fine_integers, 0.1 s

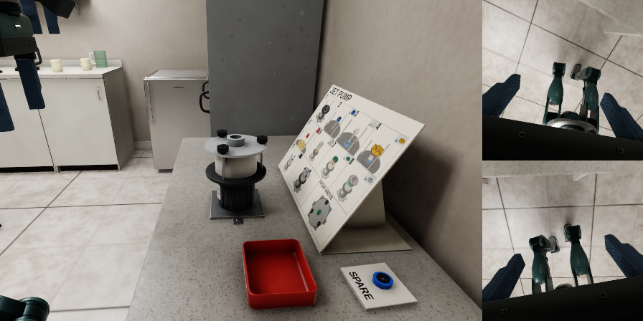R 402 -104 305, 0 0 -100, 0 -100 0, 110. L 382 164 413, 0 0 -100, 0 -100 0, 110. Base. Camera 587 -574 404, 25 88 -40, 96 -27 0
40235,-10368,30453,-31399,3,-41,11000,38170,16403,41254,31405,15,39,11000,0,0,0

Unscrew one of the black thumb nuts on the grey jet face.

40357,-10350,30398,-31407,5,-4,11000,38309,16428,41197,31398,17,4,11000,4756,2754,-400
